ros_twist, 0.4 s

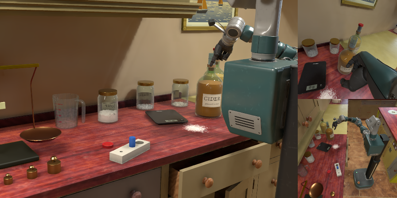R 499 -395 1229, 36 20 -91, 50 -87 1, 23, tips 15 20 124, 15 73 125, 6 43 74, -10 40 66, -22 39 60. Base. Camera -440 976 1452, 68 -69 -24, -71 -71 3

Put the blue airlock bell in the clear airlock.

twist: {linear: {x: -0.026, y: 0.221, z: -0.071}, angular: {x: -0.01, y: -0.02, z: 0.25}}
gripper: {position: 0.023}
thumb: {thumb_x: 0.000, thumb_y: 0.000, thumb_z: 0.000}
index: {index_x: 0.000, index_y: 0.000, index_z: 0.000}
middle: {middle_x: 0.000, middle_y: 0.000, middle_z: 0.000}
ring: {ring_x: 0.000, ring_y: 0.000, ring_z: 0.000}
little: {little_x: 0.000, little_y: 0.000, little_z: 0.000}
cmd_vel: {linear: {x: 0.000, y: 0.000}, angular: {z: 0.000}}
